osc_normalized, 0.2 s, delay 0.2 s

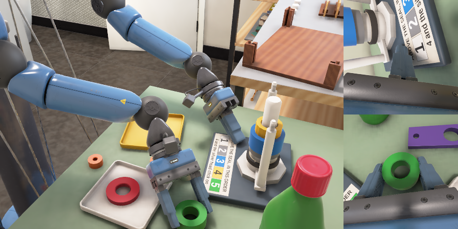R 555 -273 870, 54 -58 -60, -73 -68 1, 63. L 617 -16 876, 61 -57 -54, -40 37 -84, 0. Base. Camera 644 -693 1418, -23 78 -58, 96 28 -1

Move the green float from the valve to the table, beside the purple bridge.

[0.000, 0.000, 0.000, 0.000, 0.000, 0.000, -0.63, 0.000, 0.000, 0.000, 0.000, 0.000, 0.000, 1.00, 0.000, 0.000, 0.000]
